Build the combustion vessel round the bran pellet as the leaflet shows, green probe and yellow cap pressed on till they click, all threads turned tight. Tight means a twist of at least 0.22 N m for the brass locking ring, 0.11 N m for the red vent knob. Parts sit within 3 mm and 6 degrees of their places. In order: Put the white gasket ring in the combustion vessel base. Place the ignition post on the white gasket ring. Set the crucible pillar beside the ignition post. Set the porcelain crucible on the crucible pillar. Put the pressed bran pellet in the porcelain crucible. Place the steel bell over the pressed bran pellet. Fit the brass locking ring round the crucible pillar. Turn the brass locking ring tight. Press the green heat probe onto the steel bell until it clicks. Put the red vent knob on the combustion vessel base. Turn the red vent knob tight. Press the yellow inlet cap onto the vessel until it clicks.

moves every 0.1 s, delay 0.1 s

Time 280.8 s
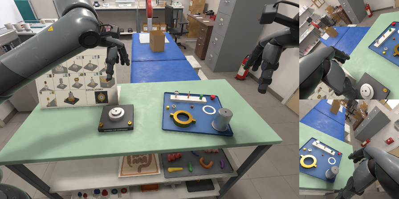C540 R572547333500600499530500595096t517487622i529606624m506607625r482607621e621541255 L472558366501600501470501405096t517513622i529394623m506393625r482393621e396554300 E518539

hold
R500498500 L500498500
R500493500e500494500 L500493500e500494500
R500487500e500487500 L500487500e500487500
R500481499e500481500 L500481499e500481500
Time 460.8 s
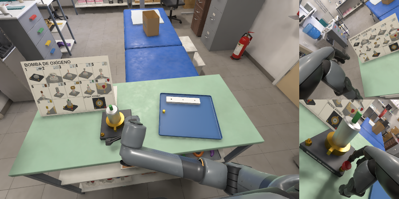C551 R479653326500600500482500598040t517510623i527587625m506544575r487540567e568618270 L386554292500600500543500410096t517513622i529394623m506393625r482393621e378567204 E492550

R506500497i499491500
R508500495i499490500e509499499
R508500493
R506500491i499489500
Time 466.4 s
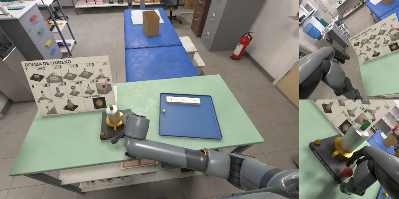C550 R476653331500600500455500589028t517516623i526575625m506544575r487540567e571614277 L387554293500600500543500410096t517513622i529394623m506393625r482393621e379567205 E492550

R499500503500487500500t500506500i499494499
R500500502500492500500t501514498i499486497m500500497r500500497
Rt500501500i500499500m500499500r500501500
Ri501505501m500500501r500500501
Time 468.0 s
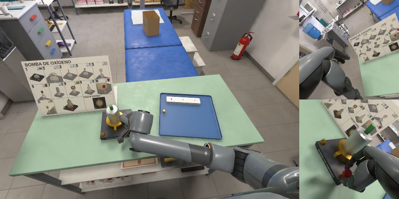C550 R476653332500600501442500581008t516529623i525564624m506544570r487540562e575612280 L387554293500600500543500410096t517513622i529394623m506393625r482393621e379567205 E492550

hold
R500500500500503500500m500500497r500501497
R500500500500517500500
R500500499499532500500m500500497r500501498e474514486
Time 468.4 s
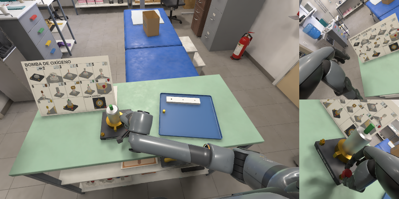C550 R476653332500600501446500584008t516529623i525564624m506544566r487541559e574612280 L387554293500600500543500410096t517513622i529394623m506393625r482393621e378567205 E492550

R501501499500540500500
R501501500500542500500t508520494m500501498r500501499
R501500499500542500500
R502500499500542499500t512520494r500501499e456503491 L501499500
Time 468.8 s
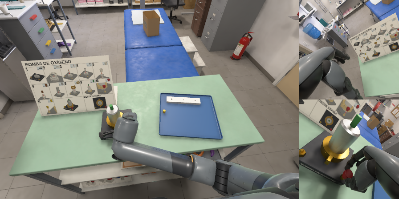C550 R475653331499600500502500600007t510530622i525562624m506545564r487542557e561618273 L387554293500600500543500410096t517513622i529394623m506393625r482393621e379567205 E492550

R503501499500542499500
R504501499500540499500e464494502
R507501498500525499500e481494507 L504499500
R509500498500509498500t502517494i499481492
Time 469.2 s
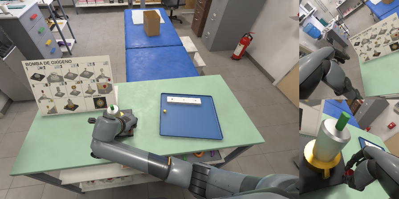C551 R475653331499600501556500583000t518536622i525560623m506545563r486543556e544618270 L387555292501600500543500410096t517513622i529394623m506393625r482393621e380567204 E492550

L506497498
R509500497499501499500
hold
R509501497499503499500t502518494i499482493
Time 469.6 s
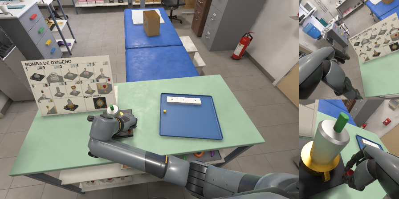C551 R474653331499600501559500581000t517535622i525559623m506545563r486543556e541617271 L387555293501600500543500410096t517513622i529394623m506393625r482393621e380566204 E492550

R509501497499514499500e495496508
R509501497500523499500e488492512
R509501496499518499500t503520493i498481492e490495506 L504498497
hold
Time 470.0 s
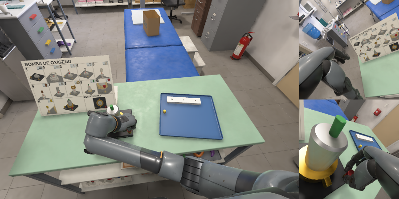C551 R474653331499600501575500566000t515535622i524556623m506545563r486543556e538615273 L387555293501600500543500410096t517513622i529394623m506393625r482393621e380566204 E492550

hold
hold
Rt504517494i499485493m500500501r500500501
Rt503504498i500498498m500499505r500499504
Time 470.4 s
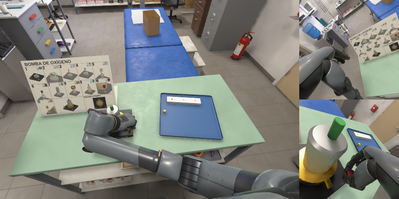C551 R474653331499600501577500564000t515535622i524556623m506545563r486543556e536614274 L387555292501600500543500410096t517513622i529394623m506393625r482393621e380567204 E492550

Rt502489501i501513501m500499509r500498508
Rt502484501i502518501m500501507r500500507
Rt501483501i502519502m500500506r500499505
Rt500488501i501512501m500500504r500499503 L503498498
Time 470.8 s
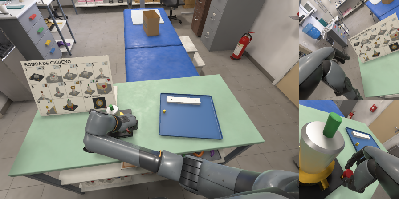C551 R476653331500600500577500564017t517524623i526570624m506545572r487542564e536614274 L387554292500600500543500410096t517513622i529394623m506393625r482393621e379567204 E492550

Rt499496500i500503500 L499500500
R496501502t499500500i500498500
Rt500502500 L498501500
hold
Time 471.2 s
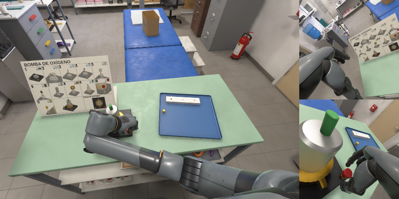C551 R475653331500600500577500564026t517517623i526575625m506544575r487540566e536614274 L386554292500600500543500410096t517513622i529394623m506393625r482393621e379567204 E492550

Rt500501500
L501499500
R501500500 L500500501
hold
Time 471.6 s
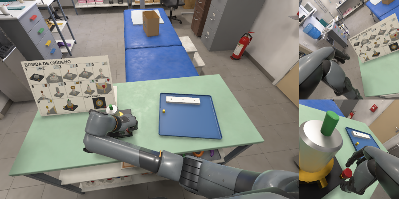C550 R475653331500600500577500564024t517518624i526574625m506544575r487540566e535614275 L386554292500600500543500410096t517513622i529394623m506393625r482393621e378567205 E492550

L500500501
R501500500501491500500e513500508
R501500500501475500500e532500516
R502500500500464500500
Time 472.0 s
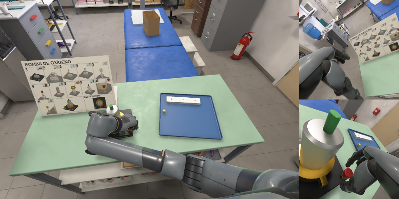C550 R475653331500600501570499572024t517518623i526574625m506544575r487540566e538615276 L386554293500600500543500410096t517513622i529394623m506393625r482393621e379567205 E492550

R501499500499460500500
R501500500499459500500 L501500500
R500499501500459500500
R500499500500460500500
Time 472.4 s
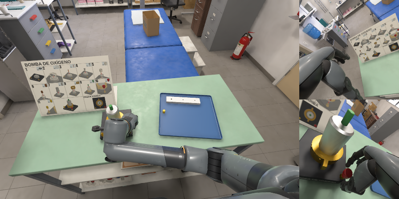C550 R476653331500600500517500599024t517518623i526574625m506544575r487540566e556614281 L386554293500600500543500410096t517513622i529394623m506393625r482393621e378567205 E492550

R500500500500460500500
R501500501500469501500
R501499501500485501500
hold
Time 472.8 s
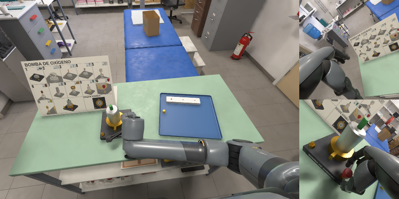C550 R476653331501600501467500594024t517519623i526574625m506544575r487540566e571609286 L386554293500600500543500410096t517513622i529394623m506393625r482393621e378567205 E492550

hold
hold
R501500502t500502500i500498500
R502500503t500507499i499493499m500500498r500500499
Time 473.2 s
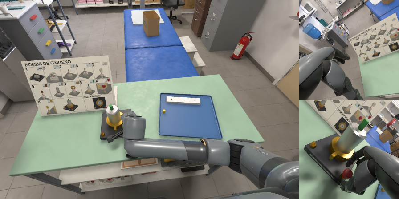C550 R476653331500600500466500594024t517519623i526574625m506544575r487540566e573609286 L386554293500600500543500410096t517513622i529394623m506393625r482393621e379567205 E492550

R502500502t500504500i500495500m500499500r500500501
R501500501t500504500i500496500
Rt500502501i500497501m500500501r500500501
Rt500503500i500496500
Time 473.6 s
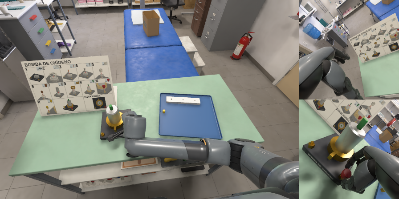C550 R476653332500600500466500594016t517524623i525568625m506543575r487540567e573609286 L386554293500600500543500410096t517513622i529394623m506393625r482393621e378567205 E492550

Rt500504500i500495500
Rt500505500i500494500
Rt500500499i500499500
Rt500508498i499491497m500500498r500500498
Rt502517495i499483493m500500497r500500497
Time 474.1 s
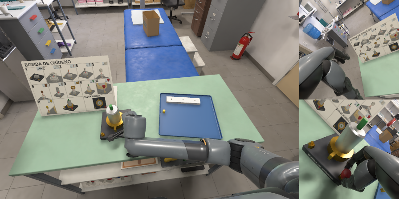C550 R476653332500600500467500594012t517526623i525565626m506544575r487540567e573609286 L386554293500600500543500410096t517513622i529394623m506393625r482393621e379567205 E492550

Rt502523493i498477490m500500497r500500497
Rt503522493i498479491m500500497r500500497
Rt503523493i498478491m500500497r500500497
Rm500500497r500500497
Rm500500497r500500497
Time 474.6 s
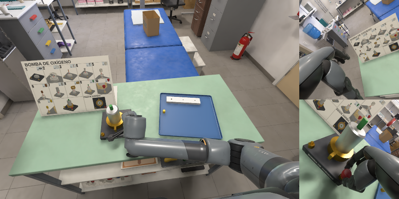C550 R476653332500600500467500594009t516528623i525563625m506544570r487540562e573609286 L386554293500600500543500410096t517513622i529394623m506393625r482393621e379567205 E492550

Rm500500497r500500497
hold
R501500500500508500500m500500497r500501498
R501500499500522500500
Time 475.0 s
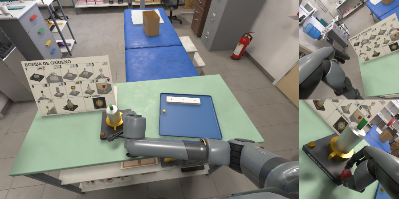C550 R476653332500600500468500595009t516528623i525563625m506544567r487540559e573609286 L386554293500600500543500410096t517513622i529394623m506393625r482393621e379567205 E492550

R501500499500533500500e470513490
R501500499500537500500t506521493m500501498r500501499
R502500499500529500500t509521493
R502500499500514499500t512521494r500501499
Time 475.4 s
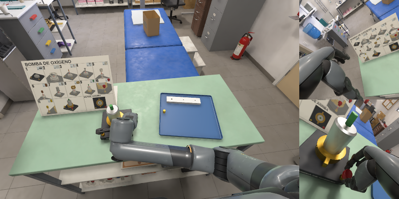C550 R476653332500600500514500599007t509530622i525562624m506545564r487542557e562614282 L387554293500600500543500410096t517513622i529394623m506393625r482393621e379567205 E492550

R503500499500504499500
Rt515521494
hold
R502500499500508500500
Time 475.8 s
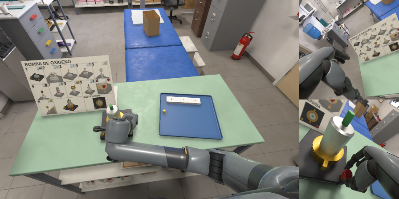C551 R476653332500600500521500598007t509530622i525562624m506545563r486542557e558614280 L386554293500600500543500410096t517513622i529394623m506393625r482393621e379567205 E492550

R502500498500521500500t515521493
R502500498500523500500
R500500498500512500500t516521493i498479491
hold
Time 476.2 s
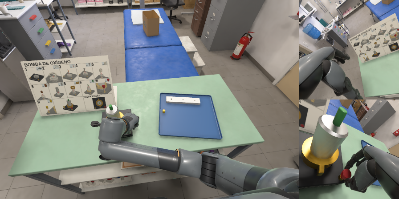C551 R477653331500600501543500590007t510530622i525562624m506545563r486542557e551616278 L386554293500600500543500410096t517513622i529394623m506393625r482393621e378567205 E492550

R498500499499501500500
R496500499
R496500499500500500500
Rt507511497i499489496 L498500499
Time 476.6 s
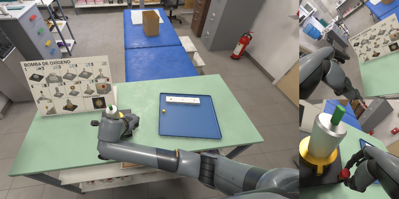C550 R477653331501600500544500590007t513530622i525562624m506545563r486542557e549616278 L386554293500600500543500410096t517513622i529394623m506393625r482393621e378567205 E492550

Rt501500500i500499500
Rt500499500i500501500
Rt501498500i500501500
Rt501498500i500501500
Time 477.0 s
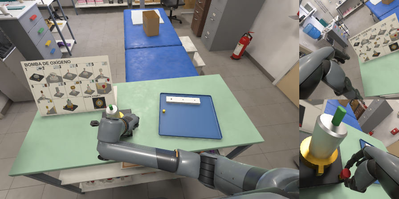C550 R476653331501600501544499590010t511529622i525565625m506545563r486542557e550616278 L386554292500600500543500410096t517513622i529394623m506393625r482393621e378567205 E492550

R499501500t501497500i500501500 L500500501
Rt503491501i501508500m500499504r500499504
R500500500i501510500m500500506r500499505
Rt503494501i501508500m500500506r500499505
